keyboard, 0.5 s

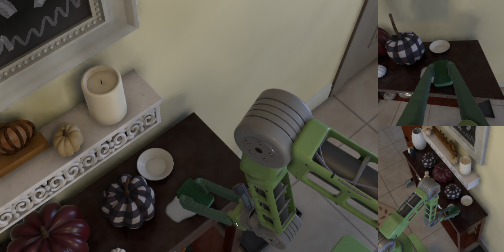R 5 1337 581, -62 59 52, 64 0 77, 43. Camera 2125, -1 86 51, 100 1 0

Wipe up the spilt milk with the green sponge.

> a33 f4 s45 x2
